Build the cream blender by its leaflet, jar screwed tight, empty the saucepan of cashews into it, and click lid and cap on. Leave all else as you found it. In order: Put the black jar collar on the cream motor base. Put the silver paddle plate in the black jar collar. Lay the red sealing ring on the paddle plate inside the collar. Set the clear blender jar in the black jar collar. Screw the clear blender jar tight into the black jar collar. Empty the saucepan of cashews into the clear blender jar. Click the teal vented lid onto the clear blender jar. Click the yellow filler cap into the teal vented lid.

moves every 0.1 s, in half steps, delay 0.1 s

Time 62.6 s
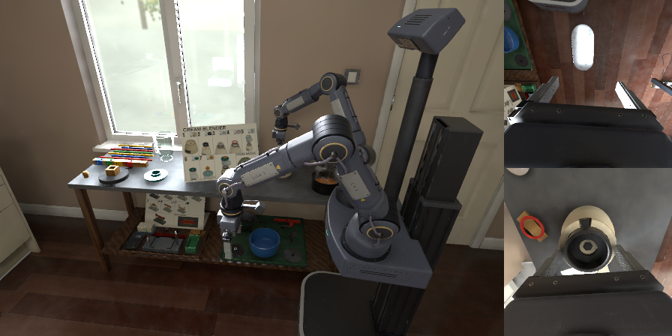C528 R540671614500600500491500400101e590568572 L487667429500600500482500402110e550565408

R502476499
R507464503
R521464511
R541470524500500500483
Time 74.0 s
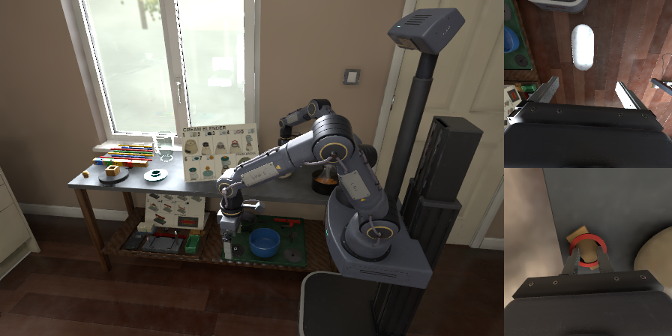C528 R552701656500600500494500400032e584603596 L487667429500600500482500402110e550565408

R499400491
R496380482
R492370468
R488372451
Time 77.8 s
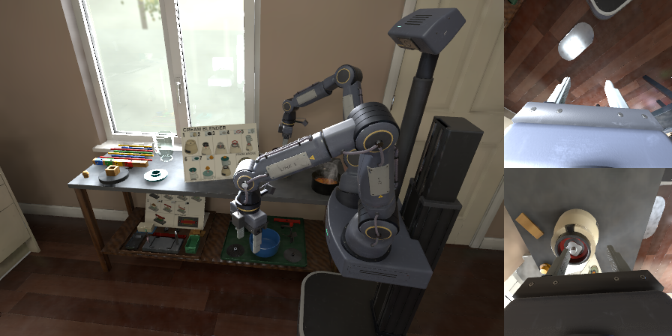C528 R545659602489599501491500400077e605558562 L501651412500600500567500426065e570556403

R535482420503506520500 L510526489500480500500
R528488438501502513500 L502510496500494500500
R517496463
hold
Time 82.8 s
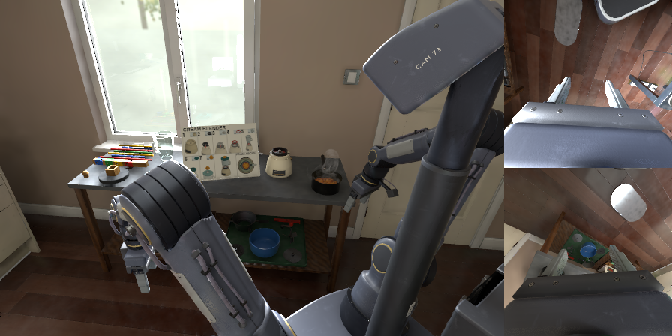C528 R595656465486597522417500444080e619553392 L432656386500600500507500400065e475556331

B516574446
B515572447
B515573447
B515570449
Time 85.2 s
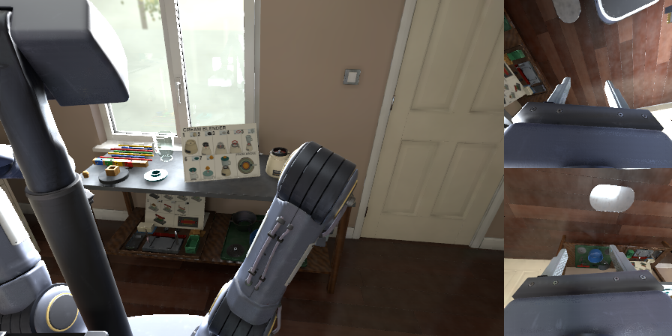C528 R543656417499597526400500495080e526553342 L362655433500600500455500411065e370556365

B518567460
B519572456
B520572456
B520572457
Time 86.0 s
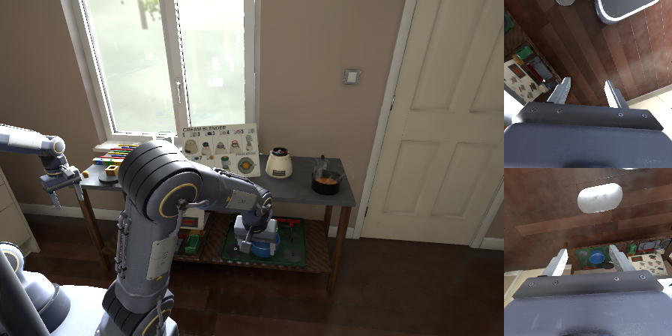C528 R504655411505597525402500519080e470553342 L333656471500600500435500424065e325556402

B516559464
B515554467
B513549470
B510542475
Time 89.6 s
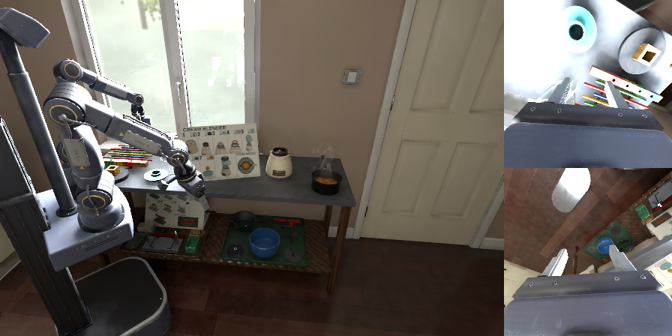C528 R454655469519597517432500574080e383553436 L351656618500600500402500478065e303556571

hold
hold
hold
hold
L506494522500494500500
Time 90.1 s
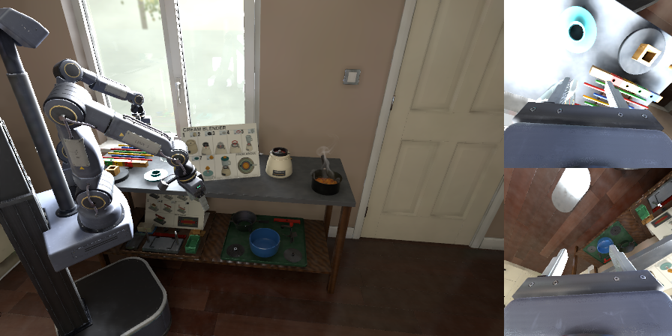C528 R454655469519597517432500574080e383553436 L351656618500600500402500478065e303556571

L518486548500486500500
L527474575500474500500
L534464589500464500500
L538462599500456500500
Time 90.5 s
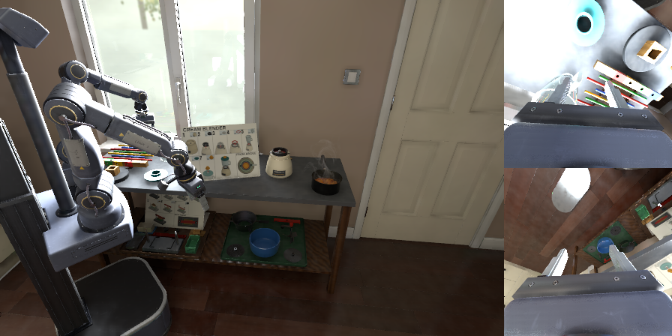C528 R454655469519597518432500574080e383553436 L355653627500600500405500469065e308558575

L538472599502454499500
L532496586502460499500
L524518565502470499500
L516532542502482499500
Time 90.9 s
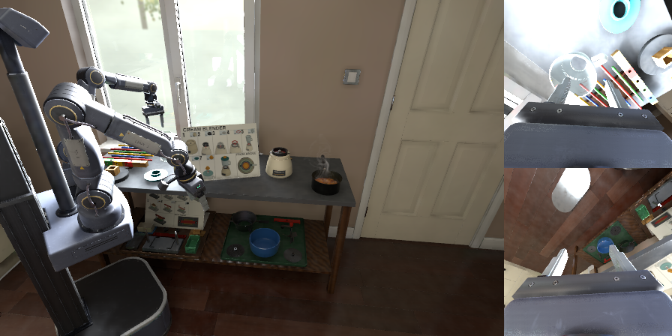C528 R454655469519597518432500574080e383553436 L362648647500600500419500441065e321566584

L509534525502488499500
L504522510
L499508503500498500500
hold
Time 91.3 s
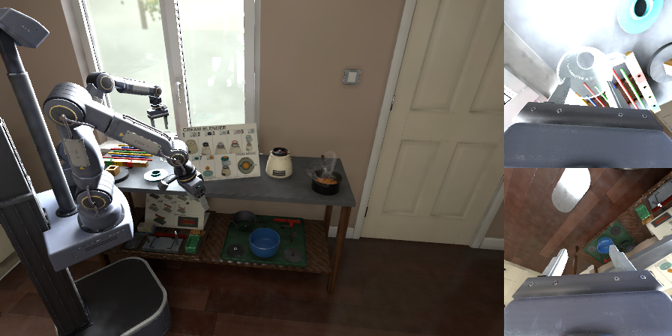C528 R454655469519597517432500574080e383553436 L365654653500600500425500433065e326571589

hold
L504516500
L510532501
L510544501
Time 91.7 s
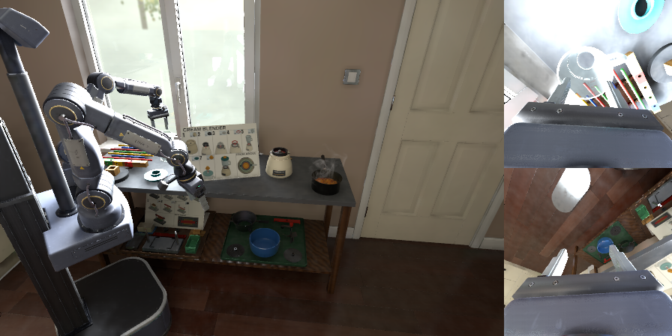C528 R454655469519597518432500574080e383553436 L365655653500600500425500433065e326572590

L503542501
L499542498
L499542498
L499540498
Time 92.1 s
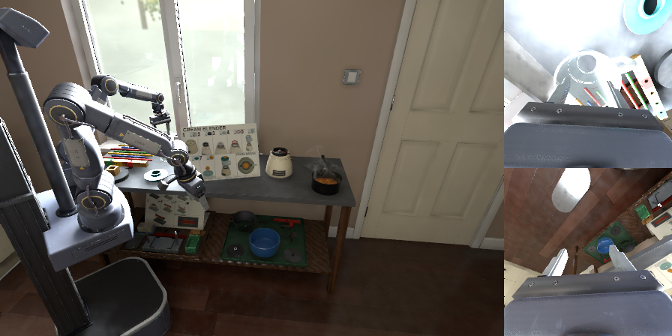C528 R454655469519597518432500574080e383553436 L367666653500600500425500433065e329576592

L497536499500500500518
L499522498
hold
L499498498502500499500
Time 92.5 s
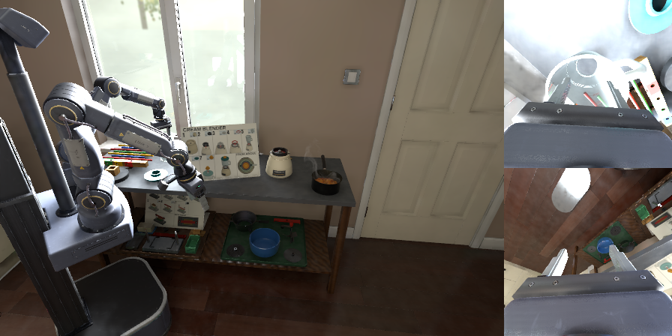C528 R454655469519597517432500574080e383553436 L366672653500600500425500433068e330577594

hold
hold
hold
hold
R483500522 L500472500
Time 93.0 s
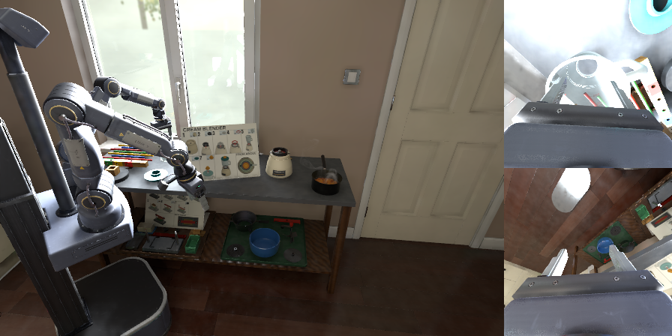C528 R454655469519597517432500574080e383553436 L367672653500600500425500433080e330577594

R466500547 L498446501500498500500
R443500580 L496418500500486500500
R429504602 L491404501500472500500
R422506614 L484394505500452500500
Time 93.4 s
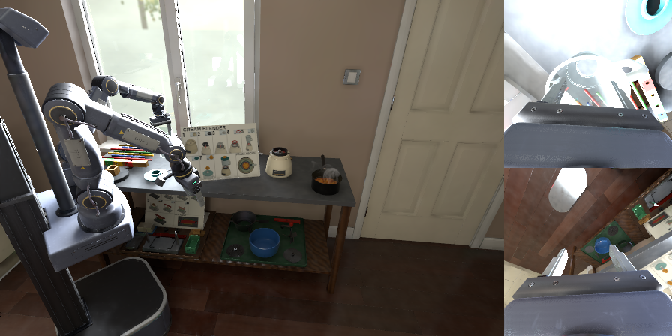C528 R448656478519597517432500574080e382553435 L366663654500600500428500430080e329574591

R420508618 L473390510500438500500
R416510622 L456396516500428500500
R416512620 L443412521500426500500
R418514619 L430436527500426500500
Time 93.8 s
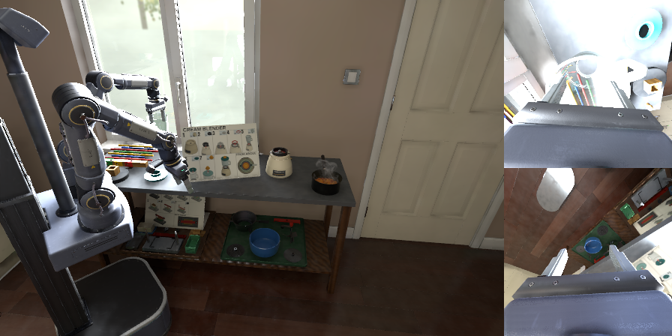C528 R432657503520597517432501574080e388554438 L361642656500600500461500408080e326569587

R417516621 L418454532500426500500
R419516620 L411480534500428500500
R416518620501502502500 L404502536500426500500
R418520619 L408532533500432500500
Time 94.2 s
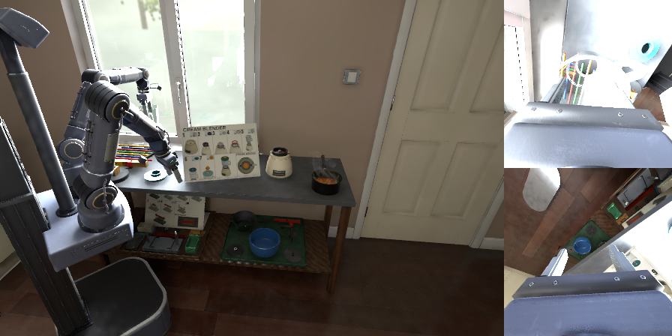C528 R413661531520597517432501574080e404557462 L343633663501600500520500402080e320569588

R420522618 L420550531501442502500
R418524619 L443554521501458502500
R420526618 L469544510500474500500
R420528615e476544625 L487522501500488500500
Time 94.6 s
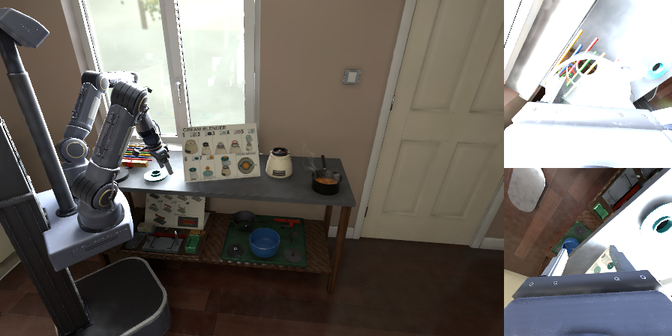C528 R396666555519597516433501574080e403562489 L329643669500600500554500416080e318572592

R424532613e469552618
R420536615503502501500e459560617
R424540613e450564609
R429544605e447570601
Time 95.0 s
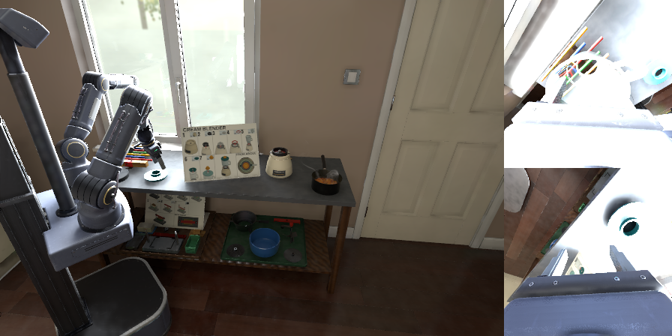C528 R380673579519597516434501575080e395574513 L328645669500600500557500418080e319572592

R434550599e447576589
R453542572e458564566
R470532547e471546541
R486516523e487524520
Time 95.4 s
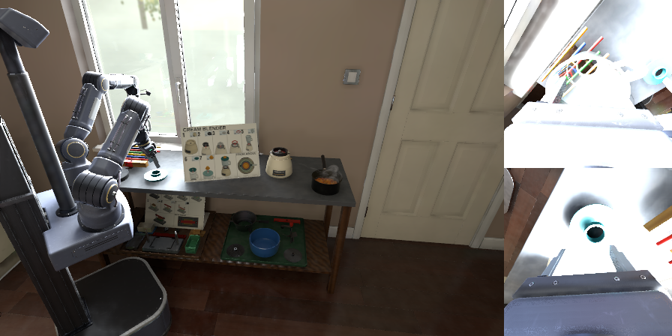C528 R369682596520597516434501575080e387585526 L327645669500600500557500418080e319572592

hold
R502498499
L501496497
hold
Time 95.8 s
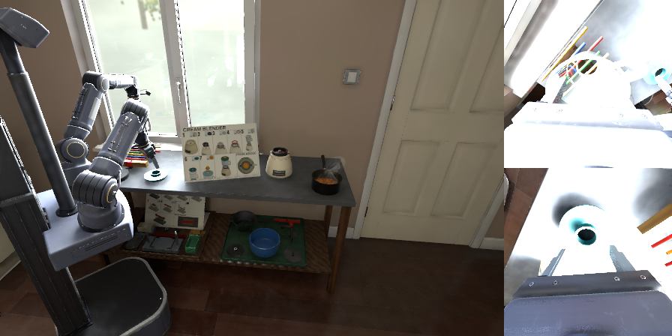C528 R367685600519597517434500575080e385588528 L328645669500600500557500418080e319572592

hold
R502498496
hold
hold
hold
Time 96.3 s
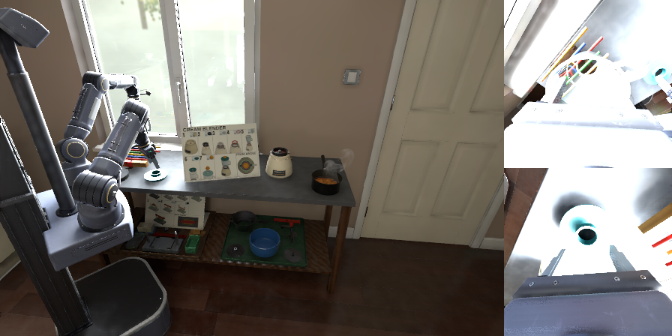C528 R367685599519597517434500575080e385588528 L328645669500600500557500418080e319572592

R500518496
R500538496
R500548496
R498544497
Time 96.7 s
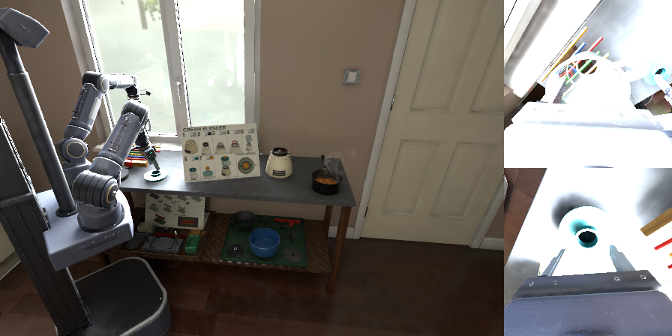C528 R367688599519597517434500575080e385589529 L328645669500600500557500418080e319572592

R498538497
R499532498
R501520497
hold
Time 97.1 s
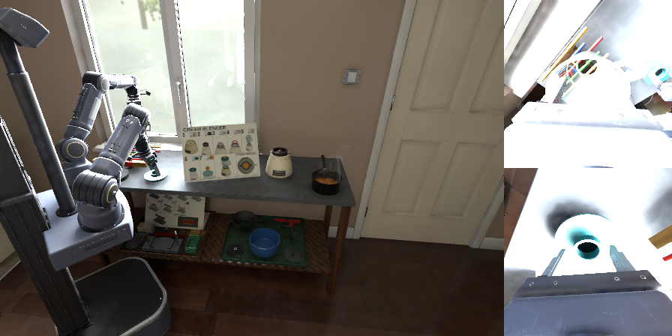C528 R367698599519597517434500575080e384594532 L328645669500600500557500418080e319572592

hold
R501496497500500500460
R501498497500500500460
R501498497500500500460
R499498498
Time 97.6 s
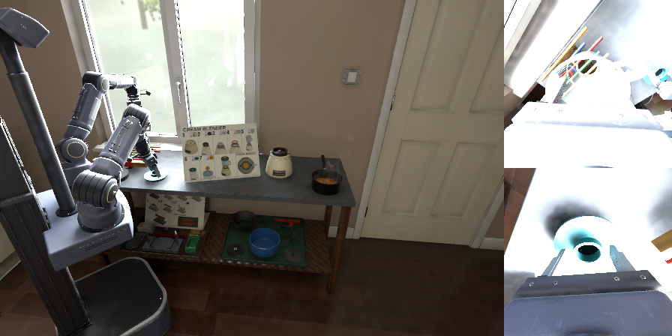C528 R367698599519597517434500575080e384594532 L328645669500600500557500418080e319572592

R499498498500500500460
R499498498500500500490
R501498497502500499490
R501498497502500499490
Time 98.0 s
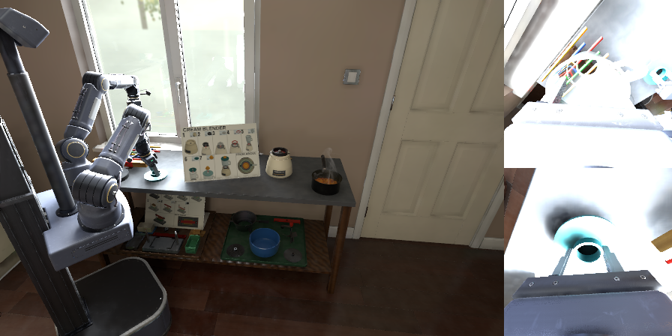C528 R367698599519597517434500575055e384594532 L328645669500600500557500418080e319572592

hold
hold
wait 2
R499478498 L498474485
R501456494500500500500 L495448473
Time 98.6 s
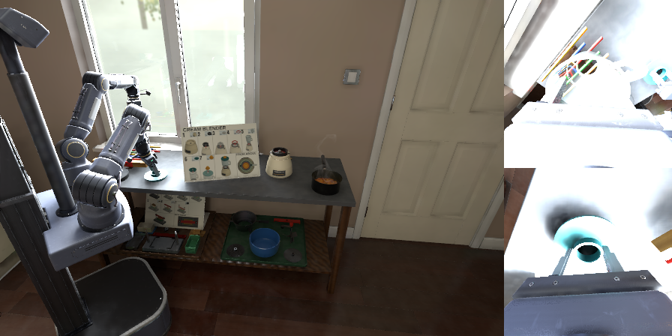C528 R367698599520597517434500575055e383594532 L328645669500600500557500418080e319572592

R510444475500504500500e519464474 L492418456
R522448449500510500500 L489402444
R538444418500518500500 L489396436
R547438393500524500500 L486402436
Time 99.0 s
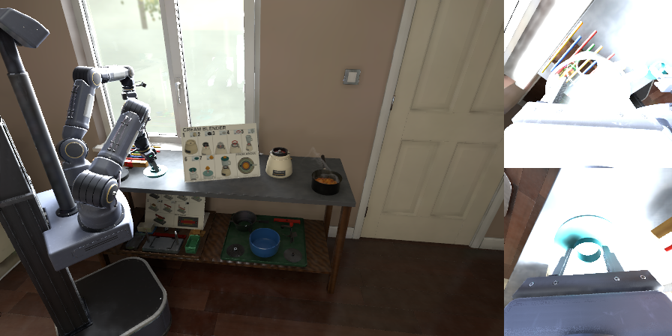C528 R371686590521596516439500579055e388582524 L326626659500600500557500418080e313562581

R555438379500530500500 L489424444
R559442374500534500500e531426406 L491448454
R559446372498536501500 L495474473
R560452369497534499500
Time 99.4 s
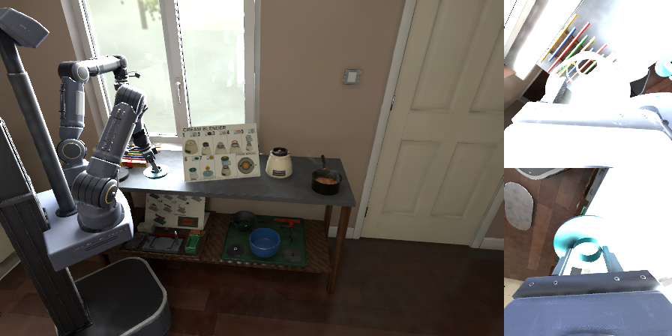C528 R381675568523596513455499589055e392570509 L324615650500600500557500418080e307558574

R558462370497532499500
R557470375499528498500
R546486399500520500500
R532502426498512501500
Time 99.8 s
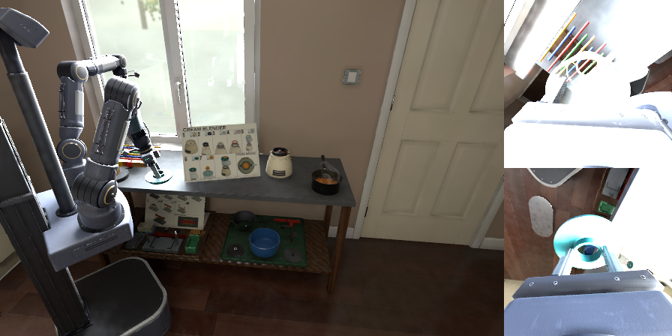C528 R393668543526596507474500597055e396558487 L324615650500600500557500418080e307557573

R515508463498506501500
R506502487
R501498497
hold
hold
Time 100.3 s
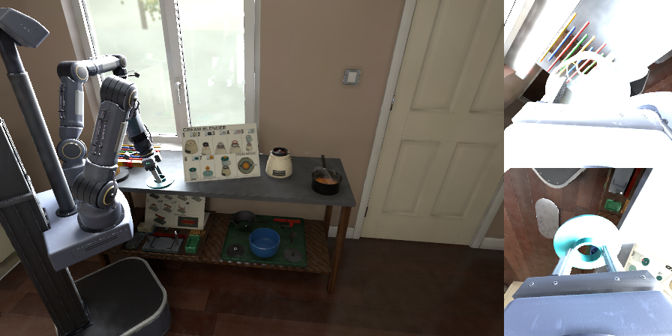C528 R396669537525597506478500598055e396556480 L324615650500600500557500418080e307557573

hold
B499499500
B499498501
B498497501
B498497501
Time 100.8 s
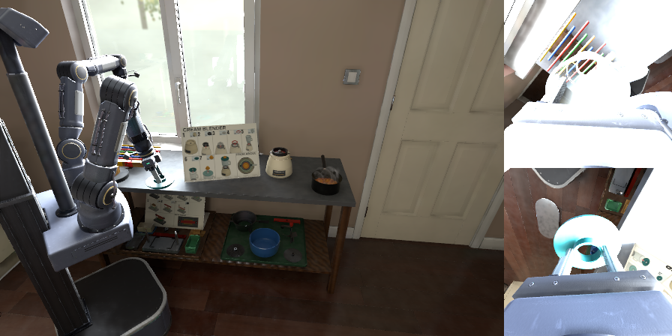C528 R396669536525597506478500597055e397556480 L323615649500600500557500418080e307557572

B497496501
B497495502
B496494502
B495494502
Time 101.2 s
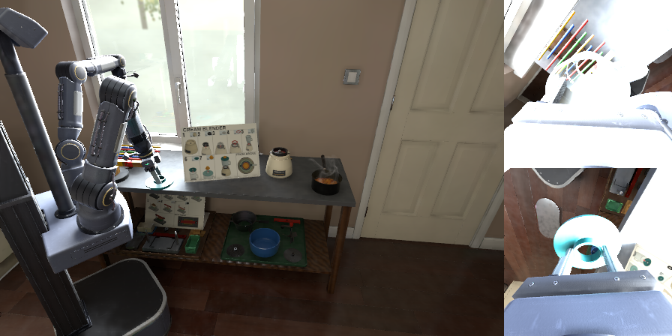C528 R396669534525597506477500597055e397556478 L323615647500600500557500418080e306557571

B495494502
B495493503
B495492503
B494492503
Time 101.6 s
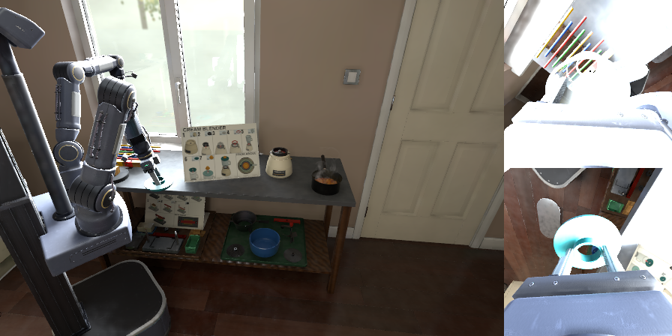C528 R396669531525597506477500597055e397556476 L322615644500600500558500418080e306557567

B494492503
B494491503
B494491503
B493491503
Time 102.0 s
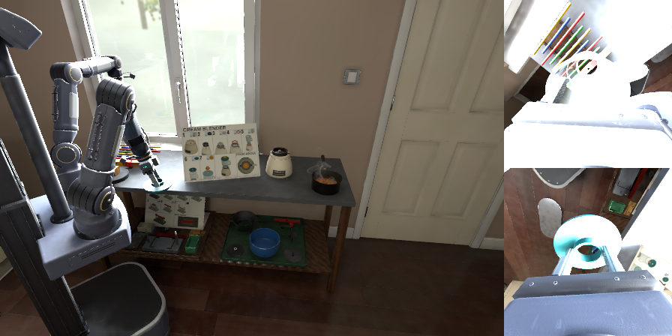C528 R396669528525597506476500597055e397556472 L321615640500600500558500419080e306557563

B493491504
B493490504
B494491503
B494491503
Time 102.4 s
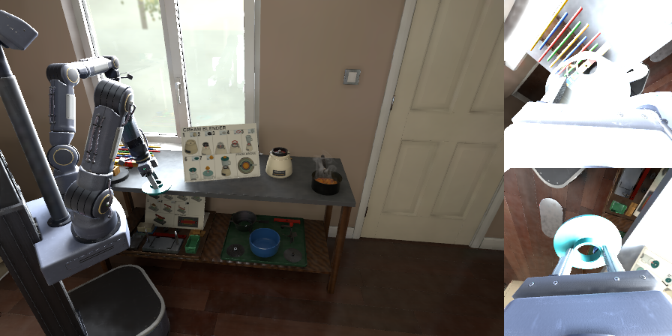C528 R395669524525597506475500597055e398556468 L320615635500600500559500419080e305557558

B494491503
B494491503
B494491503
B494492503
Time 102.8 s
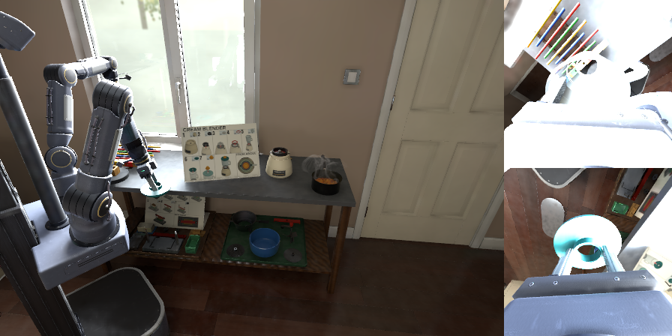C528 R396669519525597507474500597055e399556463 L319615630500600500560500420080e305557553

B494492503
B494492503
B495493503
B495494502
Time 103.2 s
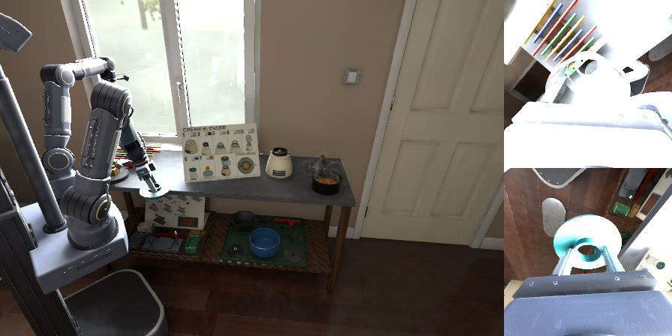C528 R396669516525597507473500596055e399556461 L318615626500600500561500420080e305557549

L501496497 B496494502
B496494502
B497495502
B497496501
